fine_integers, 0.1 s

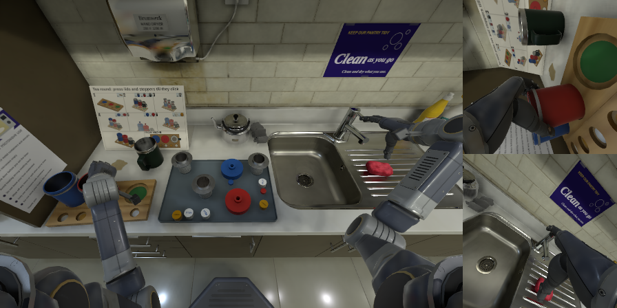R 540 -483 223, 21 0 -98, 98 1 21, 96, tips -12 -11 117, 26 138 102, 4 140 113, -16 134 108, -36 121 88. L 450 485 103, 1 77 -64, -100 0 -2, 84, tips 15 5 125, 21 -93 125, 4 -94 126, -12 -93 122, -28 -105 102. Base. Head 0 49. Camera 112 0 651, 66 0 -75, 0 -100 0
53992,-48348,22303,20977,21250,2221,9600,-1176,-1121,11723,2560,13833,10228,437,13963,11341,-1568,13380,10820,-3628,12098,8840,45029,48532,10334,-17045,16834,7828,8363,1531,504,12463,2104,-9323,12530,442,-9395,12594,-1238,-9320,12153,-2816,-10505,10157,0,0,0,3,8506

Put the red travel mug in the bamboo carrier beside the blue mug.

53962,-48353,22323,20979,21251,2233,9600,-1175,-1126,11722,2538,13909,10177,357,13946,11357,-1533,13309,10803,-3620,12101,8846,44989,48460,10262,-17035,16879,7837,7100,1631,604,12463,2104,-9423,12530,442,-9495,12594,-1238,-9421,12153,-2816,-10605,10057,-5,-14,-3,3,8503
